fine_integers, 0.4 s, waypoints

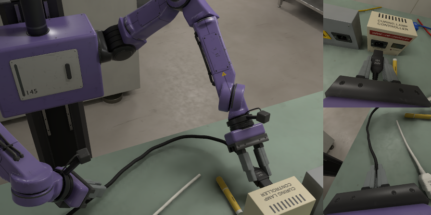R 543 45 59, -30 63 -72, 90 43 0, 9. L 653 438 69, 77 2 -63, 2 -100 0, 33. Camera 1137 -20 777, -73 29 -62, 37 93 0
54282,4481,5861,-13081,-20598,-5232,910,65328,43783,6871,-28273,-301,-13410,3305

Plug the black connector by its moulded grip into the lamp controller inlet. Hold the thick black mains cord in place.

54251,4542,5808,-13145,-20563,-5287,37,67454,43973,6984,-28282,-320,-13389,2306
